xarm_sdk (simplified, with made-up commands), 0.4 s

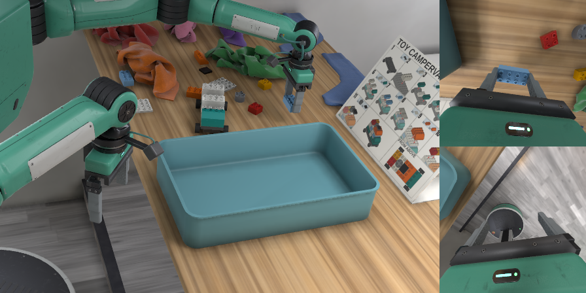R 506 -205 226, 0 0 -100, 0 -100 0, 110. L 741 550 76, 0 -1 -100, -50 87 -1, 63. Base. Camera 890 -1080 1025, -17 80 -57, 96 27 10
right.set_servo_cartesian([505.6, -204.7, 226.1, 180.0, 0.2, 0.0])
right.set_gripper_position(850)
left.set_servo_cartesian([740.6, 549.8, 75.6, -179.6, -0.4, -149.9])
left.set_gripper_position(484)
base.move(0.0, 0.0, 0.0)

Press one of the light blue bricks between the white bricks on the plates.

right.set_servo_cartesian([505.3, -204.6, 226.3, 179.9, 0.1, 0.0])
left.set_servo_cartesian([672.3, 533.6, 111.4, -179.5, -3.2, -181.2])
left.set_gripper_position(408)
